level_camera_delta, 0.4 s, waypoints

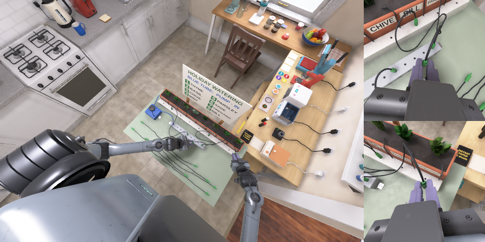R 361 861 36, 8 74 66, 100 -8 -3, 11. L 70 886 127, 66 73 15, 18 4 -98, 11. Base. Camera 1891, 0 95 32, 100 0 0

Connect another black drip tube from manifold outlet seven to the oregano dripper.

R506544530515509507489 L544526510498495485489 B500500500
